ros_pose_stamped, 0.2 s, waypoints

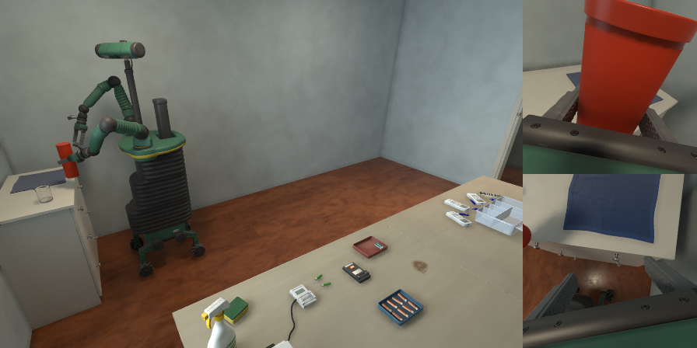R 464 -271 330, 38 14 -92, 35 -94 0, 107. L 550 24 296, 69 -65 -31, -68 -73 0, 78. Base. Camera 343 2286 981, -47 -78 -41, -85 52 -2
right_pose: {position: {x: 0.4643, y: -0.2712, z: 0.3299}, orientation: {x: -0.963, y: -0.172, z: -0.202, w: 0.038}}
right_gripper: {position: 0.1074}
left_pose: {position: {x: 0.5501, y: 0.0236, z: 0.2958}, orientation: {x: 0.754, y: -0.297, z: 0.545, w: 0.215}}
left_gripper: {position: 0.0783}
base: {forward: 0.0000, left: 0.0000, turn_left: 0.000}

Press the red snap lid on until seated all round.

right_pose: {position: {x: 0.4645, y: -0.2701, z: 0.3301}, orientation: {x: -0.964, y: -0.172, z: -0.202, w: 0.036}}
left_pose: {position: {x: 0.5502, y: 0.0259, z: 0.2957}, orientation: {x: 0.751, y: -0.299, z: 0.547, w: 0.217}}
left_gripper: {position: 0.0755}
base: {forward: 0.0029, left: -0.0076, turn_left: -0.008}
